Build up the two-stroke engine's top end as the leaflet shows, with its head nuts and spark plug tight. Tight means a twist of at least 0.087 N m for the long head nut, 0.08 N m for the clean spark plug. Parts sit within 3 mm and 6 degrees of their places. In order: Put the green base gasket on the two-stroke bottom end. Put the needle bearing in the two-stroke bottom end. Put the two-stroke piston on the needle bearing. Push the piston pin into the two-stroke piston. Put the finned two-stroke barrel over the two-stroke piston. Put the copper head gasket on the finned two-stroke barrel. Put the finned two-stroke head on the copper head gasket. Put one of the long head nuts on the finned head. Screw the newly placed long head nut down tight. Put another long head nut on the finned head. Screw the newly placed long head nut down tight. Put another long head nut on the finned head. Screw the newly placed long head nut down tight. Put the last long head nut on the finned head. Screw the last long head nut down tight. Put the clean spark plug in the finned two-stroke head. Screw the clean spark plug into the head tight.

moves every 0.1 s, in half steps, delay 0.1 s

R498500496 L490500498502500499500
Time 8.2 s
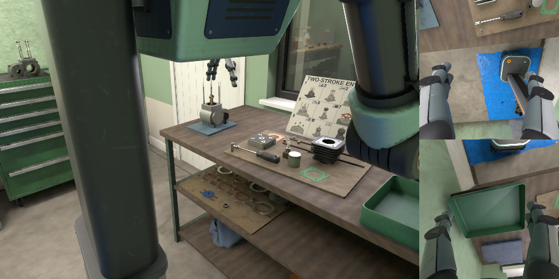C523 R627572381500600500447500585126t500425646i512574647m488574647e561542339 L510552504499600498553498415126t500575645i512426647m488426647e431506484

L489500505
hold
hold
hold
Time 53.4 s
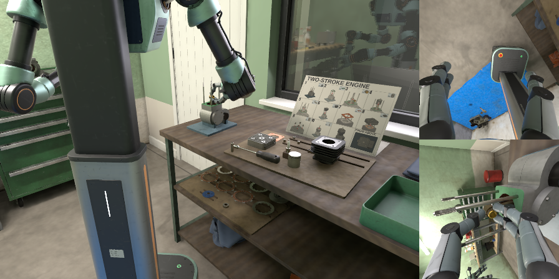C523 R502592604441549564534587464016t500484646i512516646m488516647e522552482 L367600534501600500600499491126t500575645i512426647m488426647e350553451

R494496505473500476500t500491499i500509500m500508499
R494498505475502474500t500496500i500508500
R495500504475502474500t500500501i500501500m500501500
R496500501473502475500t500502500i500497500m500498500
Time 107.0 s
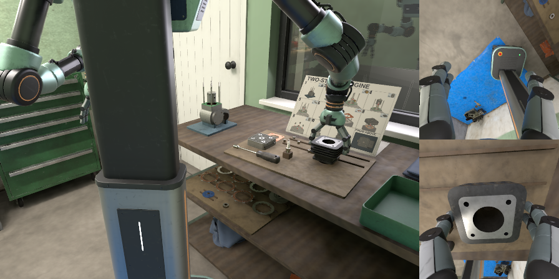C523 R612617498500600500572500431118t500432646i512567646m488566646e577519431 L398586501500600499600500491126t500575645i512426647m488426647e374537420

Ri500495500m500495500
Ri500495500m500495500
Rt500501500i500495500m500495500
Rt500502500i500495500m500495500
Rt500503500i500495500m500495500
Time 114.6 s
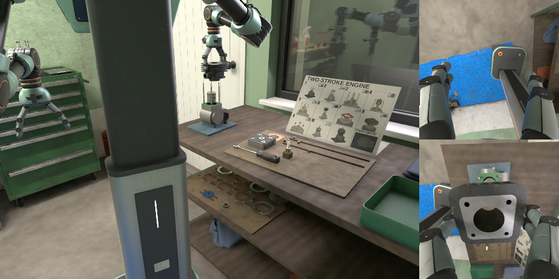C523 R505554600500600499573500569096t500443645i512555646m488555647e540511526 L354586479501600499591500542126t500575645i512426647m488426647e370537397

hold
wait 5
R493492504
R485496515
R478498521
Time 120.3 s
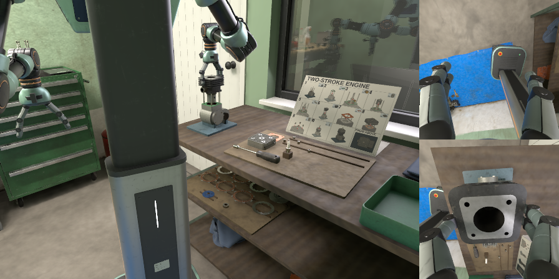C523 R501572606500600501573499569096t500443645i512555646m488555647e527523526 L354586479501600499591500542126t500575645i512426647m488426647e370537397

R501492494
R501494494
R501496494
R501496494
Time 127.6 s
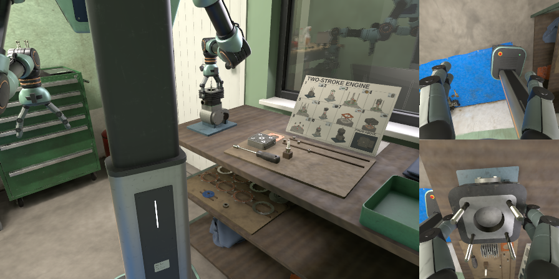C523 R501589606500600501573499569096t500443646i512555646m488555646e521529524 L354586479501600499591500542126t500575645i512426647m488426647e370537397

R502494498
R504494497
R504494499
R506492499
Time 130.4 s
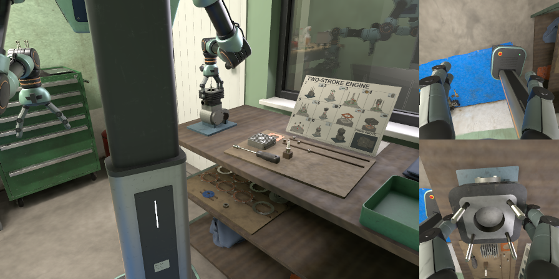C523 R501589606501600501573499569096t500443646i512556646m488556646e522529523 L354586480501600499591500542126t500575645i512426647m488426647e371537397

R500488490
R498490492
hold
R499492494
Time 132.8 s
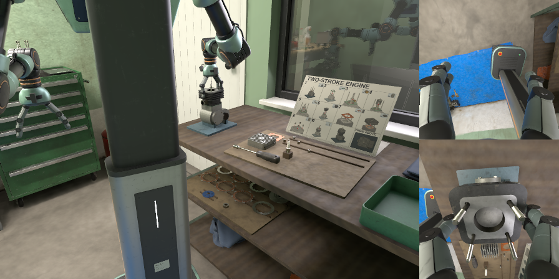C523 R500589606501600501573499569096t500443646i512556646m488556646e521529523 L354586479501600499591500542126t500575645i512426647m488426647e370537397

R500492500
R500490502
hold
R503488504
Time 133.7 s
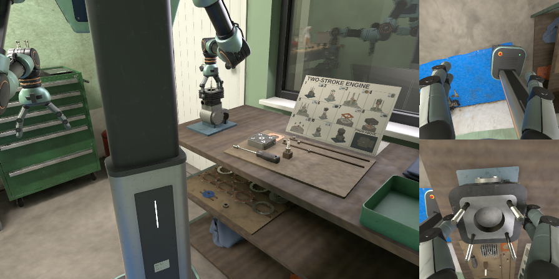C523 R500589606500600501573499569096t500443646i512556646m488556646e521529524 L354586479501600500591500542126t500575645i512426647m488426647e371537397

R502492498
R504490499
R506490501
R508488500
R508486498
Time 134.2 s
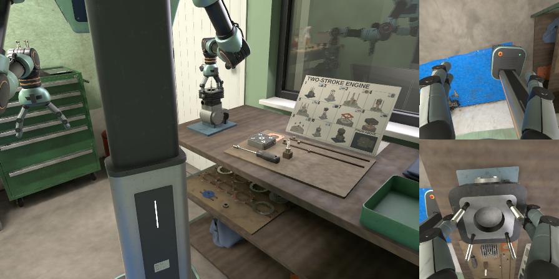C523 R501589606500600501573499569096t500443646i512556646m488556646e521528524 L354586479501600500591500542126t500575645i512426647m488426647e371537397

R503488495
R503490495
R503492495
R503494495
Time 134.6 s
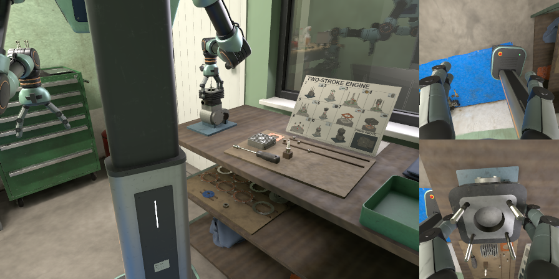C523 R501589606500600501573499569096t500443646i512556646m488556646e521529523 L354586479501600499591500542126t500575645i512426647m488426647e371537397

hold
R505494497
R507492496
R509490494
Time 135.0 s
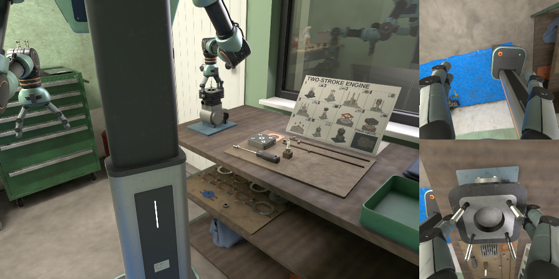C523 R501589606500600501573499569096t500443646i512556646m488556646e521528523 L353586479501600500591499542126t500575645i512426647m488426647e371537397

R505492495
R503494495
hold
R503496495
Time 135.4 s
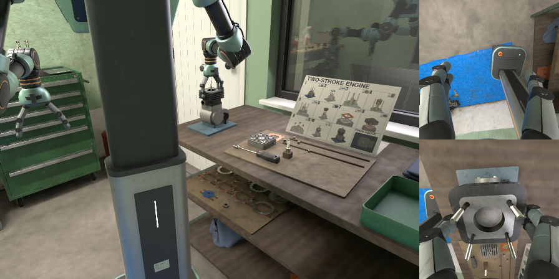C523 R501589606500600501573499569096t500443646i512556646m488556646e521529523 L354586479501600500591500542126t500575645i512426647m488426647e371537397

hold
hold
R507492493
R508492490
R509492492
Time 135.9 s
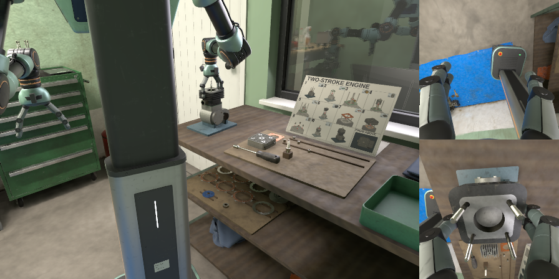C523 R501589606500600501573499569096t500443646i512556646m488556646e522528523 L354586479501600499591500542126t500575645i512426647m488426647e371537397

R506490491
R504490491
R502492491
R502494491
R503496493
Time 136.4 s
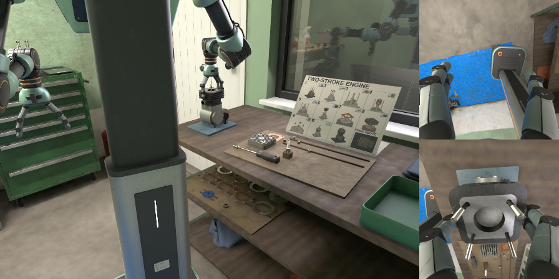C523 R501589606500600501573499569096t500443646i512556646m488556646e522529523 L354586479501600499591500542126t500575645i512426647m488426647e371537397

hold
R502494489
R504492487
hold
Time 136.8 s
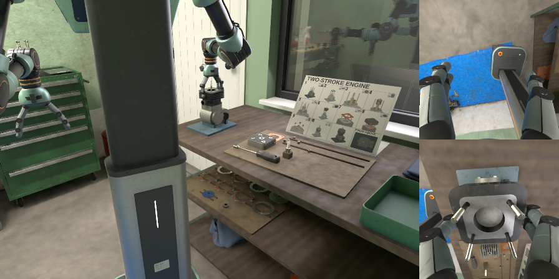C523 R501589606500600501573499569096t500443646i512556646m488556646e522529523 L354586479501600499591500542126t500575645i512426647m488426647e371537397

R504490487
R502490489
hold
R500494492
hold
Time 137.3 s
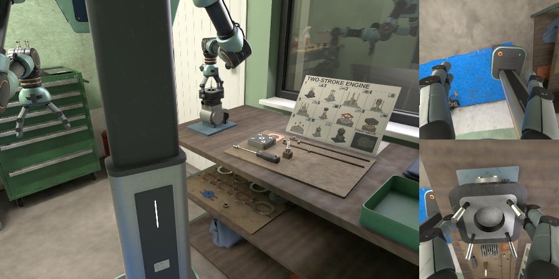C523 R501589606500600501573499569096t500443646i512556646m488556646e522529523 L354586480501600499591500542126t500575645i512426647m488426647e370537397

R500496492
hold
R498492490
R498492488
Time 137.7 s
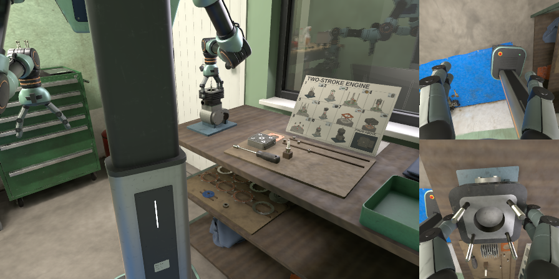C523 R501589606501600501573499569096t500443646i512556646m488556646e522529523 L354586479501600499591500542126t500575645i512426647m488426647e371537397

hold
R496490491
hold
R498492492
R499494494
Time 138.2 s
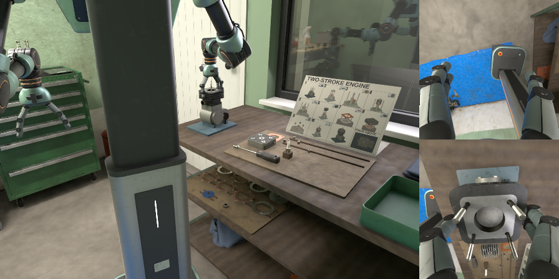C523 R500589606501600501573499569096t500444646i512556646m488556646e521529523 L354586480501600499591500542126t500575645i512426647m488426647e370537397

hold
R499496494
R496494493
R495492495
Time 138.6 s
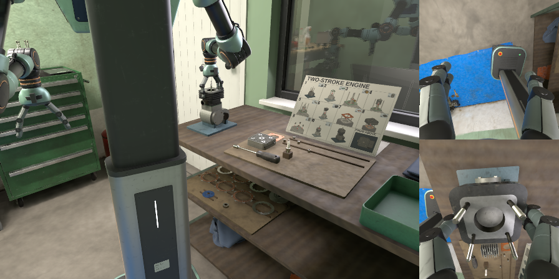C523 R500589606501600501573499569096t500444646i512556646m488556646e521529523 L354586479501600500591500542126t500575645i512426647m488426647e370537397

R495492497
R495490497
R495488497
R497490495
R499492494
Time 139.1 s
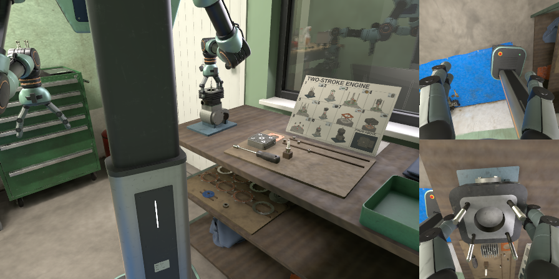C523 R500589606501600501573499569096t500444646i512556646m488556646e521529523 L354586479501600499591500542126t500575645i512426647m488426647e370537397

hold
R499494494
R499494496
R498492498
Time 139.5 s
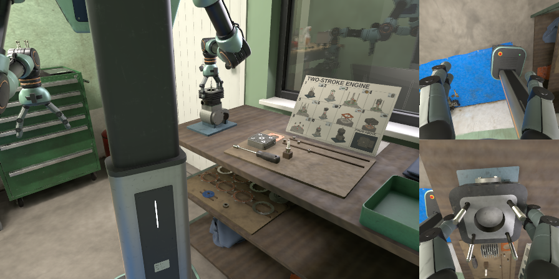C523 R500589606501600501573499569096t500444646i512556646m488556646e521529523 L354586479501600499591500542126t500575645i512426647m488426647e370537397

R498490500
R498490502
R500488502
R500488498
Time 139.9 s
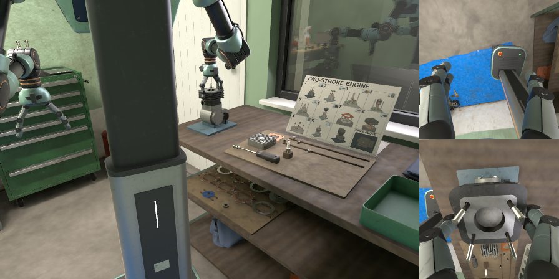C523 R500589606501600500573499569096t500443646i512556646m488556646e520529524 L354586479501600500591500542126t500575645i512426647m488426647e370537397

R502490498
R502492498
hold
R501494496
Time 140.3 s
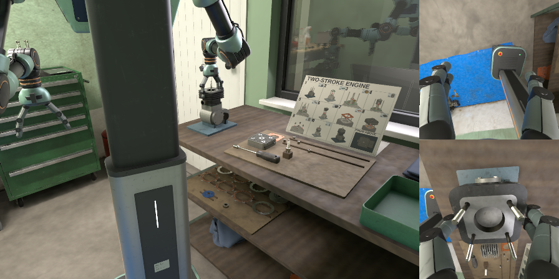C523 R500589606501600501573499569096t500443646i512556646m488556646e521529524 L354586479501600499591500542126t500575645i512426647m488426647e370537397

R502492498
R504490499
R506490501
R507488503
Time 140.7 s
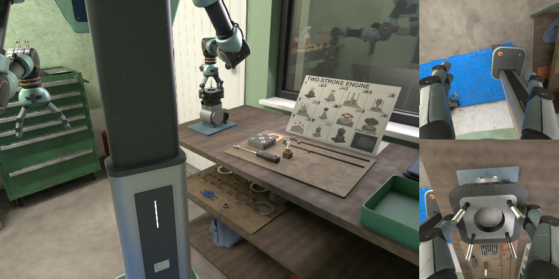C523 R500589606500600500573499569096t500443646i512556646m488556646e521529524 L354586479501600500591500542126t500575645i512426647m488426647e371537397

R505488497
R503488495
R503492495
hold
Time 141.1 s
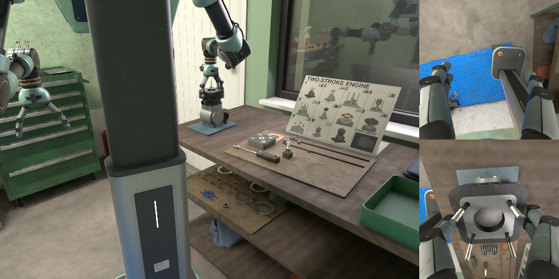C523 R501589606500600501573499569096t500443646i512556646m488556646e521529523 L354586479501600499591500542126t500575645i512426647m488426647e371537397

hold
hold
hold
R501490494
hold
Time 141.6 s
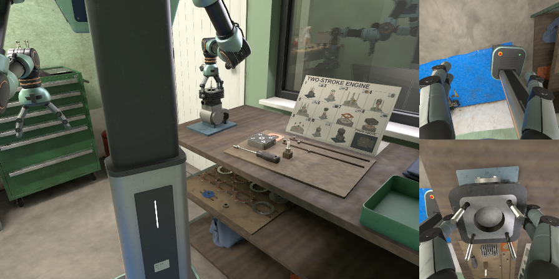C523 R501589606501600501573499569096t500443646i512556646m488556646e521529523 L354586479501600499591500542126t500575645i512426647m488426647e371537397

hold
hold
R501488494
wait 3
R501496494t500529499i500476499m500476499
Rt500510501i500492501m500492501
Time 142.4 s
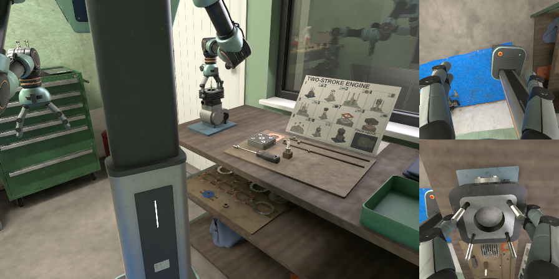C523 R501589606500600501573499568096t500443646i512556646m488556646e521529523 L354586479501600499591500542126t500575645i512426647m488426647e370537397

R501496494t500499500i500501500m500501500
Rt500498500i500502500m500502500
Rt500497500i500503500m500503500
Rt500496500i500503500m500503500
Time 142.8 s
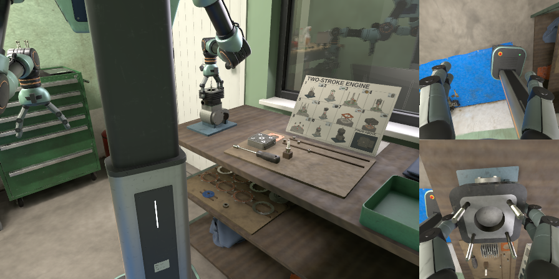C523 R501588606500600501573499568102t500440646i512559646m488559646e521528523 L354586479501600500591500542126t500575645i512426647m488426647e371537397

Rt500492500i500507500m500507500
Rt500495500i500505500m500505500
Ri500503500m500503500
hold
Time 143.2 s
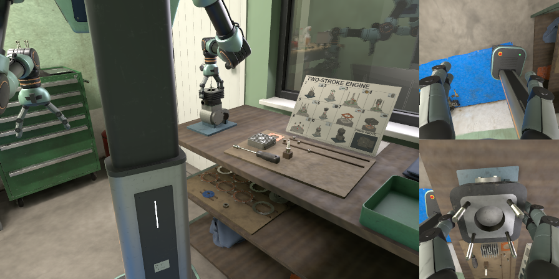C523 R501588606500600501573499568114t500434646i512565646m488565646e521529523 L354586479501600500591500542126t500575645i512426647m488426647e371537397

R501494496
R501470496
R505440497t500505500i500495500m500495500
R519410494500492500500t500512500i500488500m500488500
R538400488500480500500i500488500m500488500
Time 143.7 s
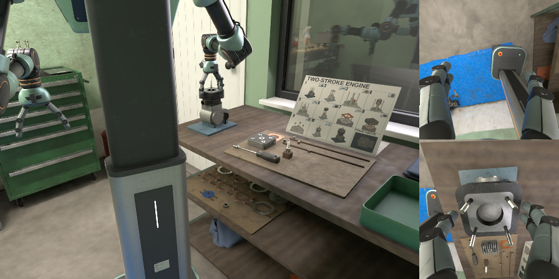C523 R501580606500600501572499569108t500437646i512562646m488562647e526525525 L354586479501600500591499542126t500575645i512426647m488426647e371537397

R573436477502460500500t500508500i500488500m500488500
R604494467500442498500t500505499i500488498m500488498
R617536461498434498500t500504500i500488495m500488495
R615558455498432498500t500506500i500487489m500487489
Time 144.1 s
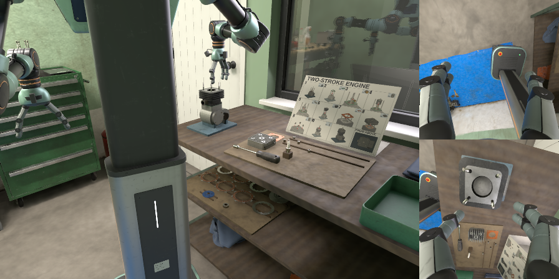C523 R516572602501600500545500589081t500448645i512546645m488546645e545510521 L354586479501600500591499542126t500575645i512426647m488426647e371537397

R608566450496434499500t500508498i500487486m500487486
R608566446496434499500t500509495i500489489m500489489
R603564443498436498500t500509492i500490495m500490495
R604564437500434498500t500510488i500490498m500490498
